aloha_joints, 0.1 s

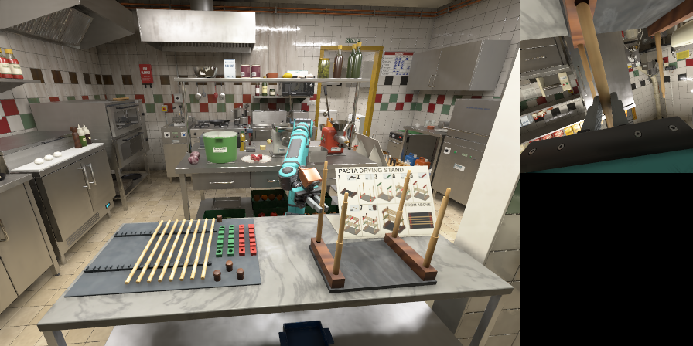R joints 40 -19 127 97 41 -107, 574 -246 191, 99 1 -16, -1 100 0, 17. Base. Camera 1146 -753 589, -85 40 -34, 42 91 0
[0.706, -0.333, 2.221, 1.690, 0.714, -1.864, 0.15, 0.000, 0.000, 0.000]

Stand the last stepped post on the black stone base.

[0.706, -0.328, 2.235, 1.708, 0.717, -1.891, 0.09, 0.000, 0.000, 0.000]
